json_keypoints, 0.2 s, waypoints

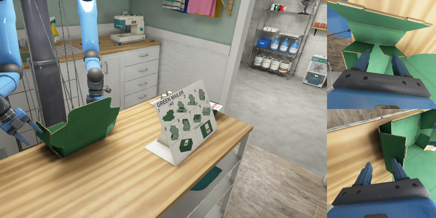R 469 -318 114, 21 47 -86, -2 88 47, 55. L 477 -19 87, 11 -10 -99, 99 3 11, 62. Base. Camera 1361 -560 711, -56 67 -48, 74 67 8
{"right": {"points": [443.7, -373.5, 216.7, 469.8, -350.5, 95.9, 468.2, -284.5, 131.3]}, "left": {"points": [464.3, -6.4, 205.7, 518.1, -17.8, 91.4, 436.8, -20.1, 82.7]}, "base": [0.0, 0.0, 0.000]}

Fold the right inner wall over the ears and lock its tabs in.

{"right": {"points": [440.3, -343.0, 211.5, 469.3, -315.0, 91.8, 467.7, -247.8, 133.1]}, "left": {"points": [463.2, -5.6, 187.4, 506.6, -16.5, 70.6, 436.5, -18.8, 66.0]}}
